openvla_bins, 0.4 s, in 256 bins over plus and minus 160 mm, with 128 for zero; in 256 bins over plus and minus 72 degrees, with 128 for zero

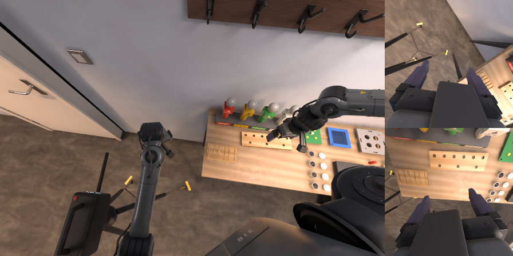R 396 41 730, 0 36 93, 99 -12 4, 94. L -150 71 752, -6 26 96, 85 -49 19, 94. Base. Camera 967, 0 -36 -93

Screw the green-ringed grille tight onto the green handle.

done
